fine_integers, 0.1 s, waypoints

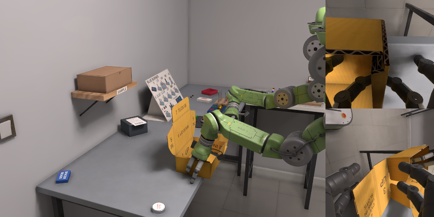R 441 -216 925, -4 76 -65, 12 65 75, 60, tips 18 -39 146, 18 38 146, -18 37 147, -18 -39 147. L 521 116 879, 33 -1 -94, 2 100 -1, 110, tips 19 62 146, 18 -64 142, -18 -12 144, -18 8 143. Base. Camera 193 1173 1525, 38 -87 -31, -92 -40 -2
44147,-21552,92524,-1347,-27694,-12801,6044,1830,-3866,14624,1842,3778,14634,-1842,3741,14678,-1842,-3935,14696,52117,11637,87915,230,28066,-121,11008,1852,6172,14578,1842,-6436,14202,-1842,-1211,14431,-1842,845,14324,0,0,0

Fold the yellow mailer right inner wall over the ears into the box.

44000,-17706,97264,-881,-28677,-10811,6011,1829,-3844,14621,1842,3794,14668,-1842,3774,14681,-1842,-3792,14692,51972,11775,87365,268,28174,-18,10957,1850,5969,14633,1842,-6336,14356,-1842,-315,14102,-1842,-89,13889,-41,14,5
